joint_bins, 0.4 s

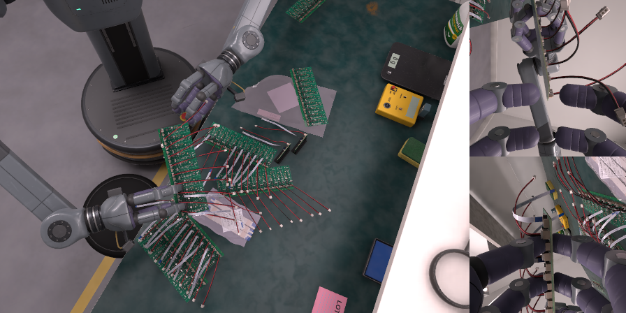R joints 97 27 -126 65 28 59 -92, 769 70 164, 0 99 -14, -41 -13 -90, 0, tips 23 -6 174, 22 9 175, -22 10 174, -22 -6 174. L joints 38 92 -55 132 18 17 -110, 593 128 228, 54 -84 -9, 21 3 98, 16, tips 22 19 156, 22 -17 156, -22 -17 156, -22 17 156. Torso joints 438. Camera 1043 115 1006, -36 13 -92, 32 95 1

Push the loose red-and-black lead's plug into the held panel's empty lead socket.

129 156 135 138 107 140 135 0 128 128 128 128 128 128 128 128 128 128 128 128 130 109 130 93 72 172 131 6 128 126 127 128 130 127 128 130 127 128 126 127 128
